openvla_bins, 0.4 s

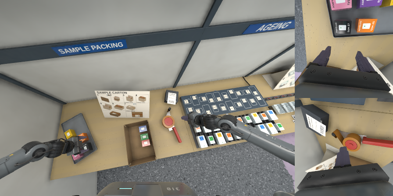R 277 151 750, -41 6 91, 34 93 9, 0. L -449 331 704, 14 32 94, -34 -87 35, 79. Base. Head 0 67. Camera 1732, 0 -39 -92

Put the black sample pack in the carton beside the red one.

128 128 128 128 128 128 0 97 166 157 126 118 95 214 128 128 128 128 128
